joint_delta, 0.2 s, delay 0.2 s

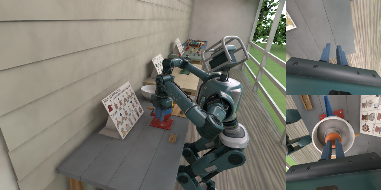R joints 112 15 -85 94 -69 99 -8, 396 1 992, 0 0 -100, 100 0 0, 12. L joints 147 81 -117 113 109 -113 93, 333 400 1002, 1 0 -100, -87 50 -1, 19. Torso joints 261. Base. Camera 154 1232 1497, 29 -87 -40, -94 -33 4

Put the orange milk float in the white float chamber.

R473507482527474472510488
